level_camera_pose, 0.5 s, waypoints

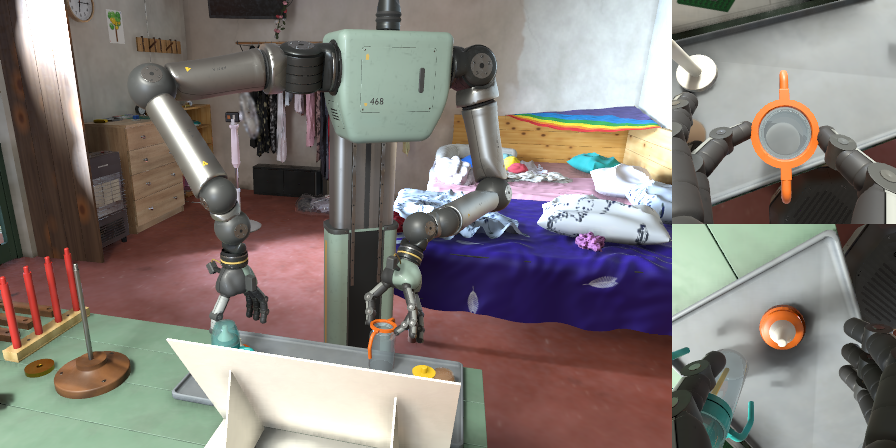R -218 555 979, 0 100 0, 58 0 81, 101, tips 0 -61 146, 23 58 147, 0 58 147, -23 57 147. L 113 531 945, -36 77 -52, -81 2 59, 52, tips 0 36 145, 23 -78 145, 0 -33 146, -23 -78 145. Base. Camera 645, 0 31 95, 100 -1 0
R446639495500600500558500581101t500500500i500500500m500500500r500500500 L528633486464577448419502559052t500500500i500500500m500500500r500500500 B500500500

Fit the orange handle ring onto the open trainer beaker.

R446639495500600500558500581089t500507500i500492500m500490500r500491500 L528637486468583454419501559037t500486497m500520495 B500501500
